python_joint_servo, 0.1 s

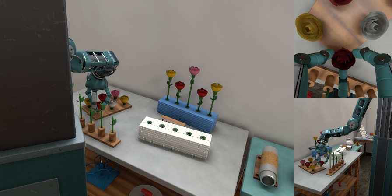R joints 53 14 64 41 -78 84, 361 -251 65, 1 0 -100, -83 -55 0, 38, tips 0 -28 152, 25 14 153, -22 13 152. Torso joints 835. Base. Camera -537 -71 583, 80 -38 -46, -39 -92 8
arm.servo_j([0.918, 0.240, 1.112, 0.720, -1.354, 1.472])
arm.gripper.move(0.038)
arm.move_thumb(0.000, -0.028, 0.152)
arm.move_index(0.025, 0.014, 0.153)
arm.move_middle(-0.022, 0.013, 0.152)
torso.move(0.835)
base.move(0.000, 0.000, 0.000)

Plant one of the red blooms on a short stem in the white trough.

arm.servo_j([0.957, 0.131, 1.396, 0.706, -1.462, 1.625])
arm.gripper.move(0.023)
arm.move_thumb(0.000, -0.016, 0.149)
arm.move_index(0.010, 0.006, 0.147)
arm.move_middle(-0.011, 0.007, 0.146)
